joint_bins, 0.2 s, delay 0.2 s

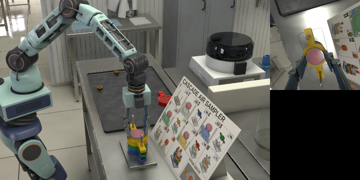R joints 49 44 -27 81 22 61 31, 264 -528 119, 1 1 -100, 93 -37 0, 56. Torso joints 413. Base. Camera -413 -1474 910, 51 72 -47, 81 -58 -1

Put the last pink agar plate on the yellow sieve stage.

128 128 128 128 128 128 128 129 128 128 128 128
